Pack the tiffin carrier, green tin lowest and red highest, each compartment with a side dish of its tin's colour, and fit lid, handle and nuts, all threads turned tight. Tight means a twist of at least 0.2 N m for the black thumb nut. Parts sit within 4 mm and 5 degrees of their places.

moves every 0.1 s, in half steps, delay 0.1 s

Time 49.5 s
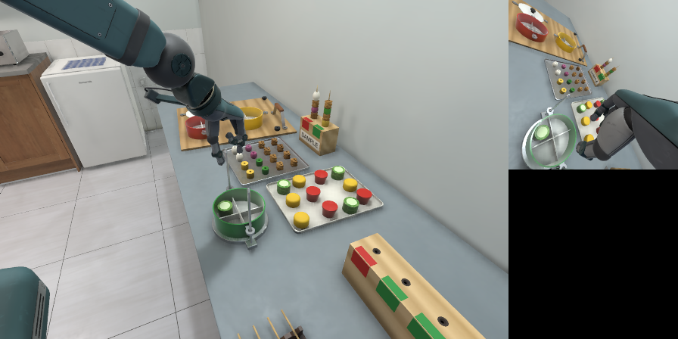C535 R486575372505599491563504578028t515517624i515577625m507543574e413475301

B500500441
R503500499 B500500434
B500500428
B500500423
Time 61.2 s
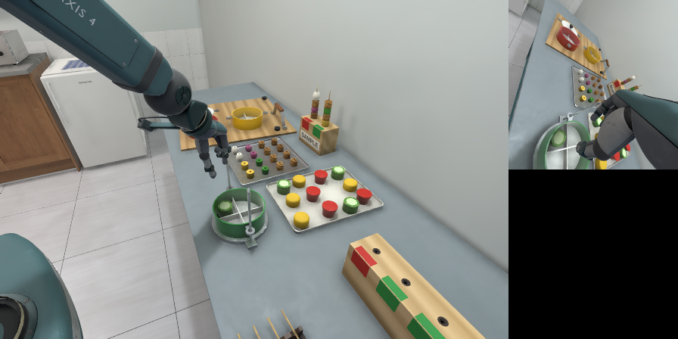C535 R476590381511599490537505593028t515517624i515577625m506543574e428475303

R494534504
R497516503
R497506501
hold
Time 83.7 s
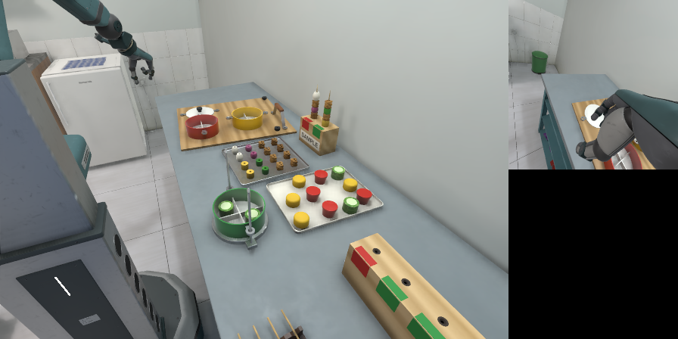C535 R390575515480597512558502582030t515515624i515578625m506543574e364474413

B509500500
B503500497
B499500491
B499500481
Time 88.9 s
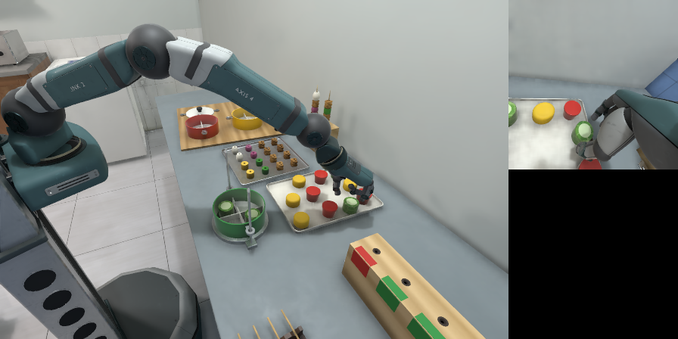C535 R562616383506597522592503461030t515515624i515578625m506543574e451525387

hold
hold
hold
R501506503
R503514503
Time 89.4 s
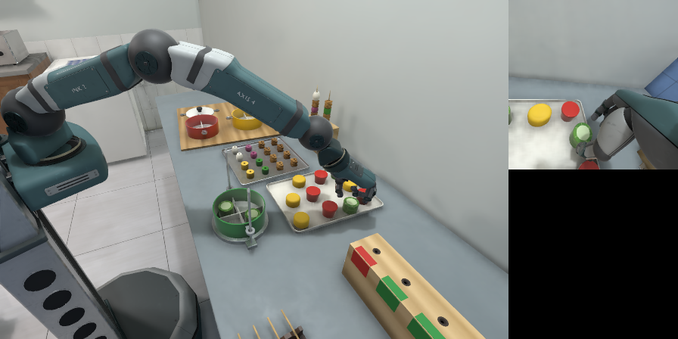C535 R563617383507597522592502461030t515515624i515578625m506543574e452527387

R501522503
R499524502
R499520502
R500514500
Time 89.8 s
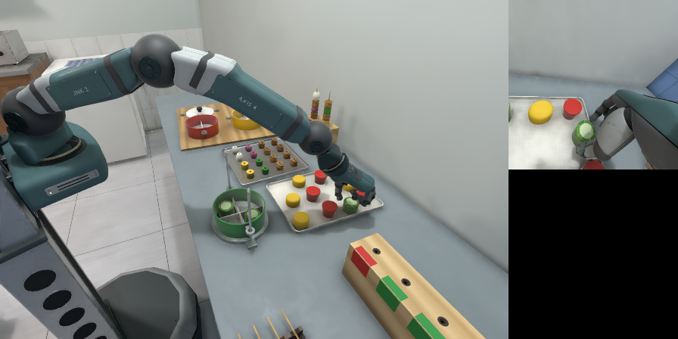C535 R563621383507597522592502461030t515515624i515578625m506543574e452530387

R500508500
hold
hold
Rt500505500i500495500
R500500500
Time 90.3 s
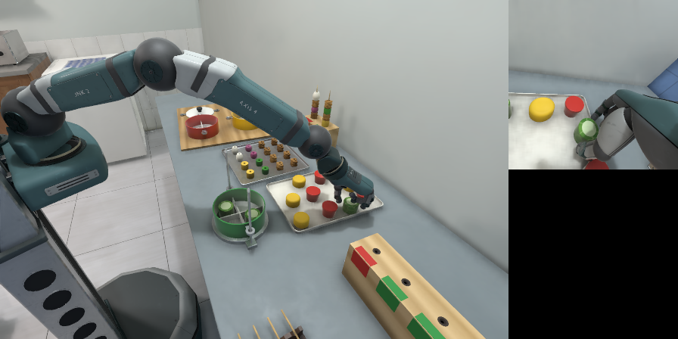C535 R563623383507597522592502461030t515515624i515578625m506543574e453531387

Rt500505500
Rt500504500i500497500
Ri500497500
Rt501500500i500499500
Rt501502500i501498500m500500498
Rt501503500i501497500m500500497
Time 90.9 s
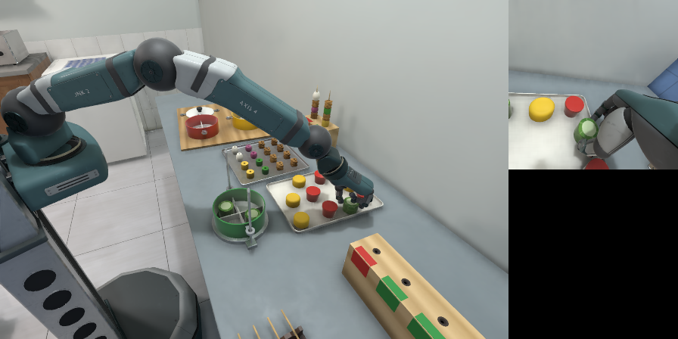C535 R563623383507597522592502461023t515520624i515574625m506543574e453531387

Rt500503500i500497500
Rm500500497
Rt500503500i500497500
hold
Rt500504499
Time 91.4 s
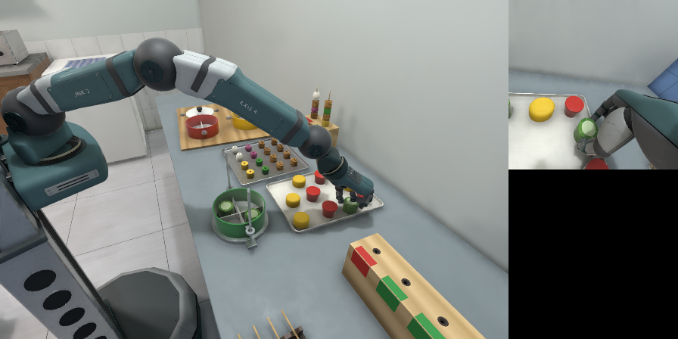C535 R563623383507597522592502461022t515521625i515573625m506543570e453531387

R500490500i500496499
R498474499
R489448500
R472422500
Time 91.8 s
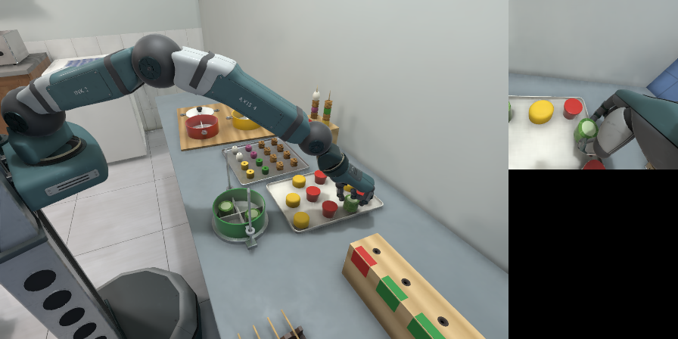C535 R563619383507597522592502461021t515522624i515572625m506543570e452530387

R449416500
R421430500
R401456501499502502500
R390478501
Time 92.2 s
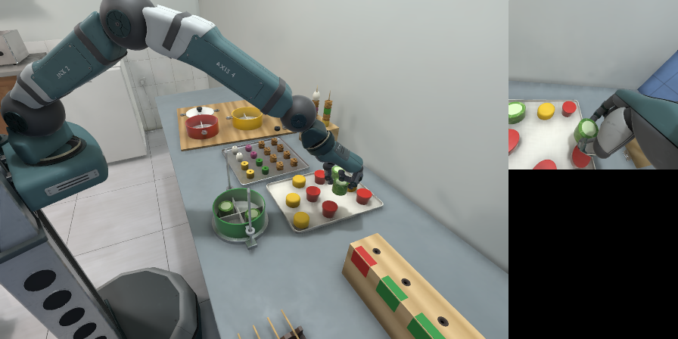C535 R550604383508597522592501461020t515522624i515572625m506543570e444512387

R384494501
R384500501499502502500
R384500501
R384500501501502503500
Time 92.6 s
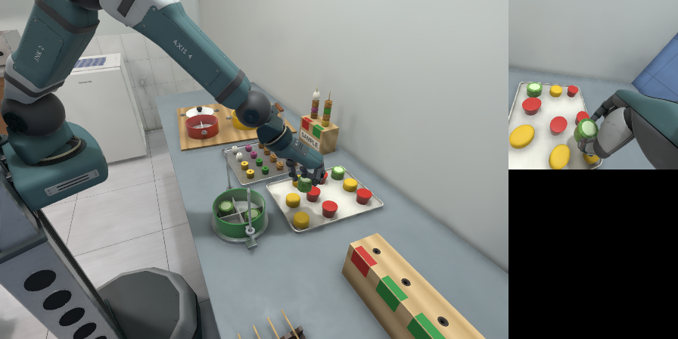C535 R527602384508597522592501460020t515522624i515572625m506543570e430495388

R385502499501504503500
R385502499
R393502500499502502500
R408504501499502502500
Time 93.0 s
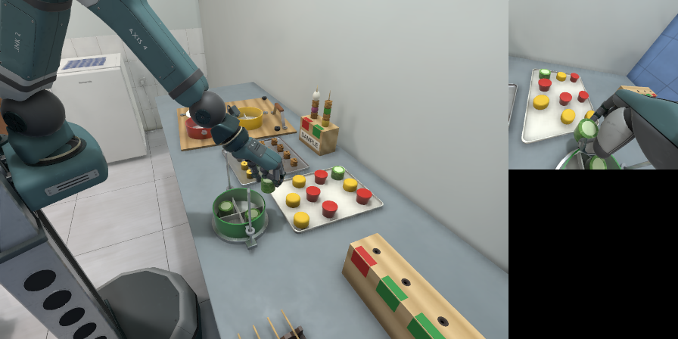C535 R503602384509597522591501458020t515522624i515572625m506543570e417485389

R434512501
R464518499
R485516499
hold
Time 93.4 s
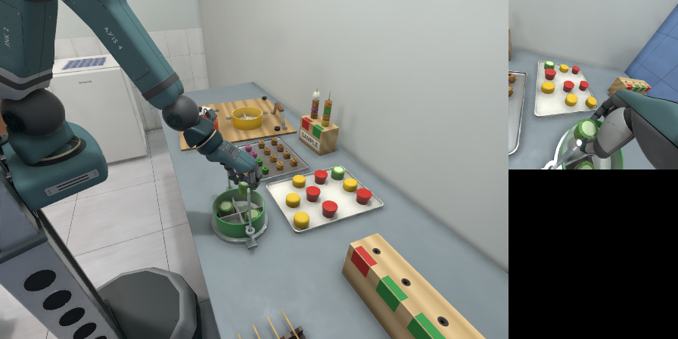C535 R491605384508597521590502457020t515522624i515571625m506543570e410481389

R498502499
hold
hold
R502512501
R502526501
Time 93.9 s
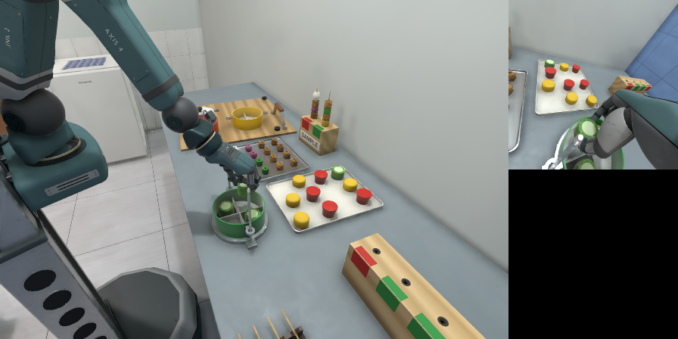C535 R491605384508597521590502457020t515522624i515571625m506543570e411481389

R500538500
R500544500
R500542500
R500536500
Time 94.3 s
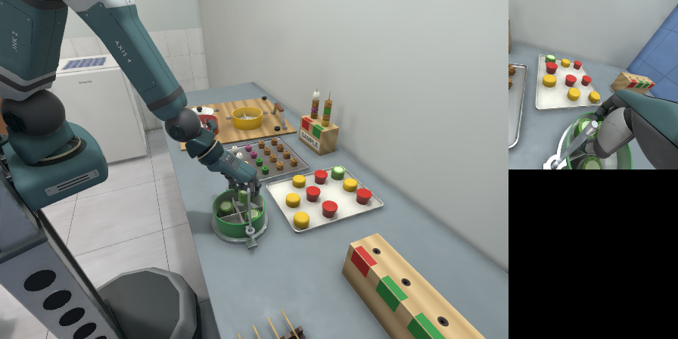C535 R491612384508597521590502457020t515522624i515571625m506543570e417485388

R500526500
R500518500t499502500i500498500
R500508500t500501500i500499500
Rt500499500i500501500
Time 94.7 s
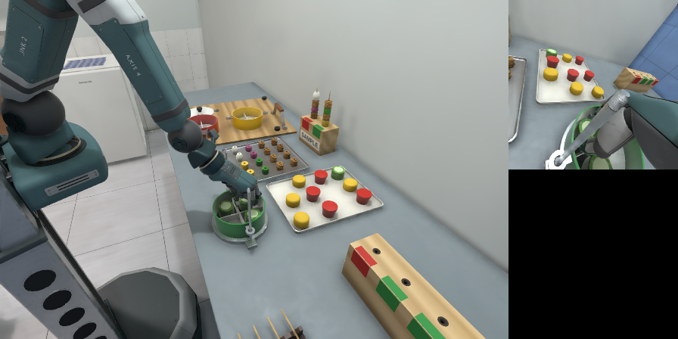C535 R491618384508597521590502457020t515522624i515571625m506543570e422488387

Rt500497500i500503500
hold
hold
Rt500498500i500501500m500500502
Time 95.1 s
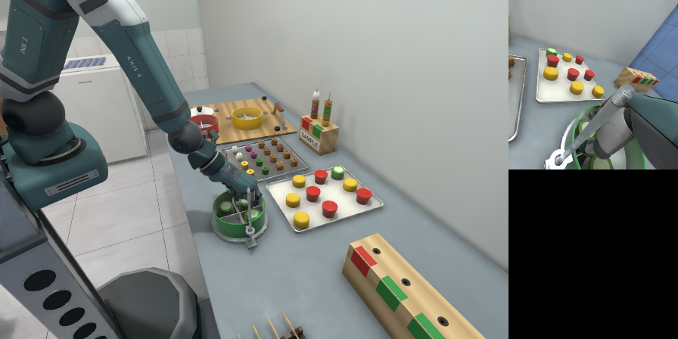C535 R491619384508597521590502457024t515519624i515575625m506543570e422488387

Ri500501500m500500503
Ri500501500m500500504
Rt501499500i500501500
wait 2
R500486500
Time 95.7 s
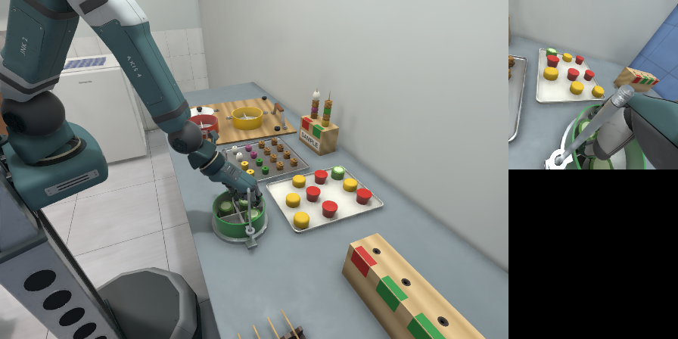C535 R491619384508597521590502457026t515518624i515576625m506543574e422488387

R502472501t500497500i500502500
R507460503
R518460509500498500500
R543474523497492501500
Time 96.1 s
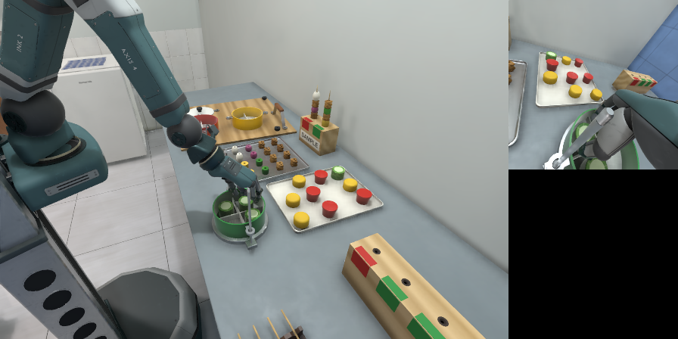C535 R491614384508597521590502457029t515516624i515577625m506543574e418486388

R568490536497486501500
R586500545497484501500
R592500550497484501500
R594500550496482500500
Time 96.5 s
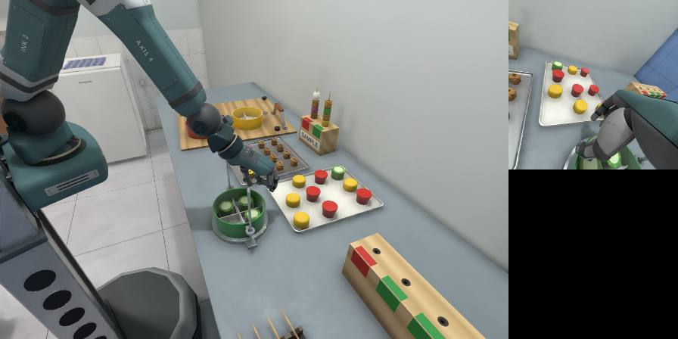C535 R504611390505598521593502465030t515515624i515578625m506543574e422488390

R596500551496484500500
R596500551497484501500
R594498552497486501500
R594498552497486501500
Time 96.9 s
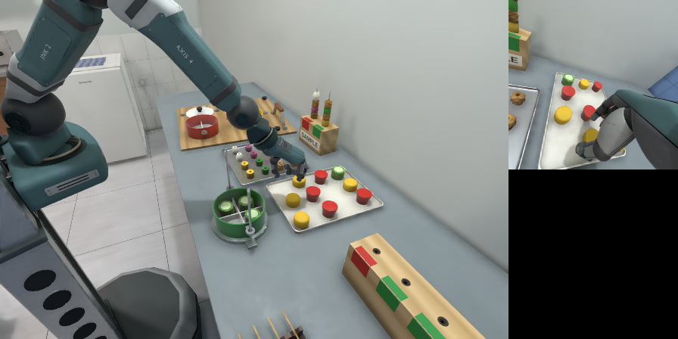C535 R524611400501598518597503476030t515515624i515578625m506543574e432496394

R594500550496486500500
R594500550496486500500
R592500550496488499500
R591500549498490499500
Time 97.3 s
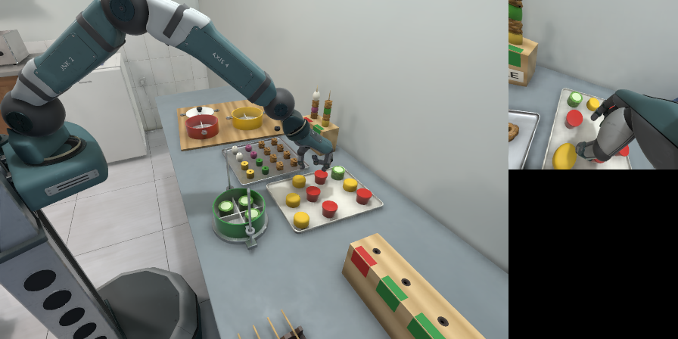C535 R543611411498599515599504486030t515515624i515578625m506543574e442509399

R587502546498490499500
R573514538498492499500
R551526528498494499500
R527528514
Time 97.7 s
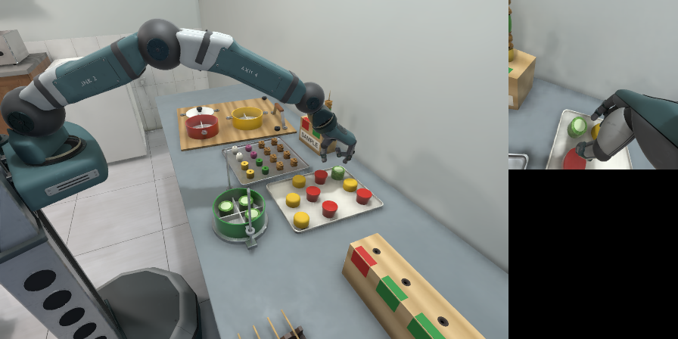C535 R561612420496599513600505493030t515515624i515578625m506543574e451527403

R511522506
R504512501
hold
hold
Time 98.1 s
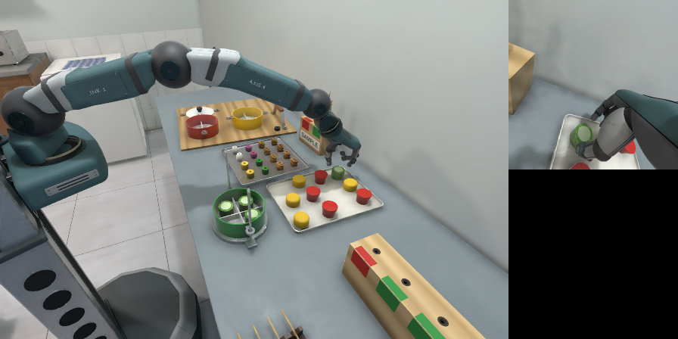C535 R564616422496599512600505494030t515515624i515578625m506543574e454536404

hold
R499506502
R499514502500498500500
R499522502
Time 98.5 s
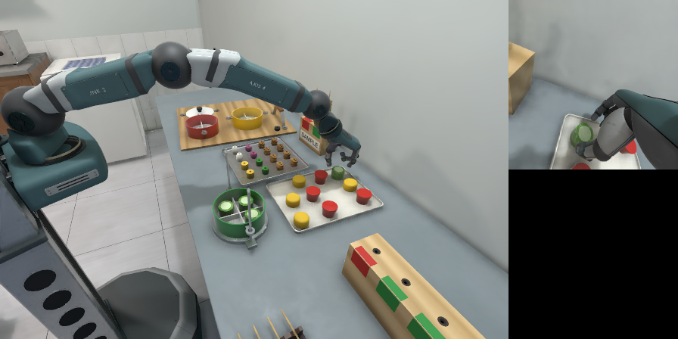C535 R564617422496599512600505494030t515515624i515578625m506543574e454536404

R499524502
R499520502
R500516500
R500508500500500500500
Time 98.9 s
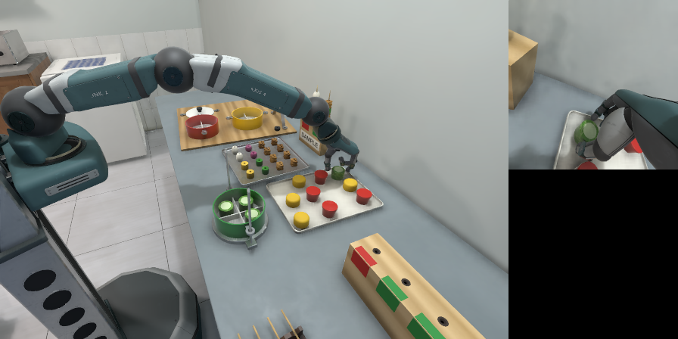C535 R564622422496599512600505495030t515515624i515578625m506543574e455539404

hold
R500500500
R500500500t500506500i500496500
hold
Ri500496500
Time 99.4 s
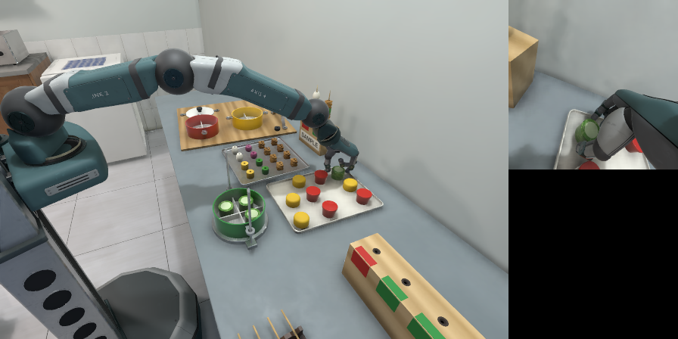C535 R564623422496599512600505495027t515518624i515576625m506543574e455539404

Rt500504500i500496500
Ri500496500
Rt500502500i500498500
Rm500500498
Rt500503500i500497500m500500497
hold
Rt500504499i500496499m500500498
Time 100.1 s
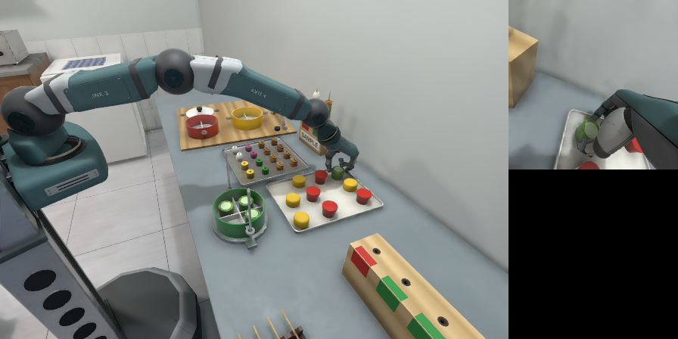C535 R564623422496599512600505495022t515521624i515573625m506543572e455539404

Rt500504499m500501498
R500492500
R500476500i501496500
R497450497
